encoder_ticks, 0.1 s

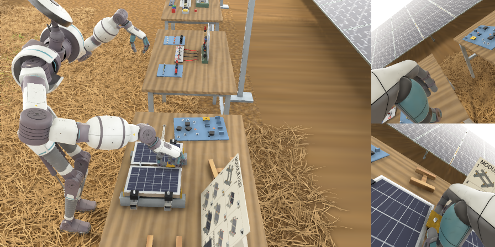R joints 113 74 -111 101 65 -40 41, 725 -465 106, 0 5 -100, 100 0 0, 22, tips 25 29 133, 25 88 135, 9 56 78. L joints 4 56 49 133 69 -96 14, 444 524 290, 0 1 -100, -100 0 0, 40, tips 21 -28 153, 33 -89 155, 9 -88 155. Torso joints 503. Base. Camera 807 -1739 1232, -1 83 -56, 100 3 2
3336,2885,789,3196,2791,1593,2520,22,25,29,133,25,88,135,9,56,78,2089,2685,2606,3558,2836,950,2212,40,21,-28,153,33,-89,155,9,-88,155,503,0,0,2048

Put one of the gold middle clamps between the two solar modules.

3334,2885,789,3196,2789,1596,2522,7,26,39,130,26,78,132,9,56,78,2089,2686,2606,3558,2836,950,2212,40,21,-28,153,33,-89,155,9,-88,155,503,0,0,2048
